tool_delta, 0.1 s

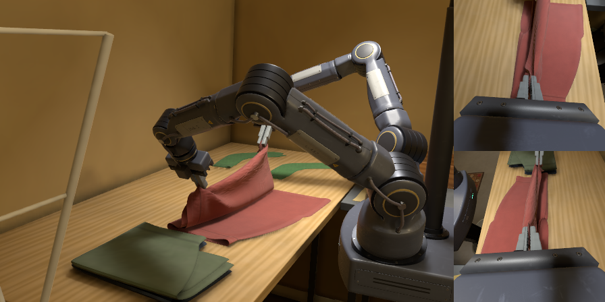R 124 325 1482, -28 70 -66, -92 1 40, 4. L -58 383 1206, 31 79 53, 86 0 -51, 4. Base. Camera 507, 1 23 97, 100 -3 0

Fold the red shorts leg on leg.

R510525488494500506496 L505484492505500494496
